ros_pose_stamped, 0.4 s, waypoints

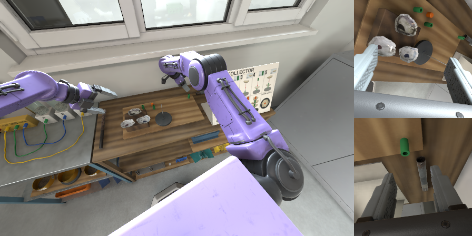R 634 -392 111, -11 -54 -84, 98 -20 0, 49. L 591 62 228, 19 -57 -80, 4 -81 59, 94. Camera 114 -35 621, 51 -29 -81, -48 -87 0
right_pose: {position: {x: 0.6338, y: -0.3921, z: 0.1108}, orientation: {x: 0.742, y: 0.606, z: -0.222, w: 0.181}}
right_gripper: {position: 0.0489}
left_pose: {position: {x: 0.5908, y: 0.0623, z: 0.2280}, orientation: {x: 0.947, y: 0.048, z: 0.084, w: 0.308}}
left_gripper: {position: 0.0940}

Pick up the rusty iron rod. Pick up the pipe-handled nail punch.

right_pose: {position: {x: 0.6341, y: -0.3911, z: 0.1108}, orientation: {x: 0.742, y: 0.606, z: -0.222, w: 0.181}}
left_pose: {position: {x: 0.6075, y: 0.1521, z: 0.2057}, orientation: {x: 0.988, y: -0.086, z: 0.102, w: 0.072}}
